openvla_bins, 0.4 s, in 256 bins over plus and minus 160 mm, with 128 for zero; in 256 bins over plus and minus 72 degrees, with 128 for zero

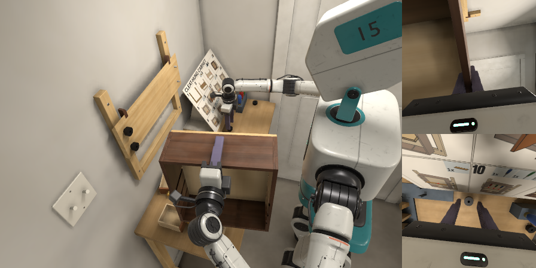R 162 -56 1445, 11 70 70, 38 -68 62, 50. L 54 26 740, 18 -71 68, -12 -70 -70, 12. Base. Camera 1040, -11 -70 -70

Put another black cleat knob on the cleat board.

129 142 142 128 128 128 100 128 128 128 128 128 128 0 128 128 128
